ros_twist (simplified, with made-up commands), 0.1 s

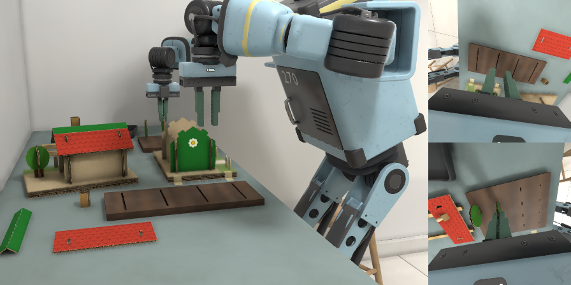R 447 -345 77, 0 1 -100, -100 0 0, 3. L 456 273 185, -1 0 -100, 100 1 -1, 20. Base. Camera 695 1144 361, -27 -93 -24, -96 28 1

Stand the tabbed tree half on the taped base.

right_twist: {linear: {x: -0.018, y: 0.078, z: 0.093}, angular: {x: 0.00, y: 0.00, z: 0.00}}
right_gripper: {position: 0.001}
left_twist: {linear: {x: 0.000, y: 0.000, z: 0.000}, angular: {x: 0.00, y: 0.00, z: 0.00}}
left_gripper: {position: 0.020}
cmd_vel: {linear: {x: 0.000, y: 0.000}, angular: {z: 0.00}}
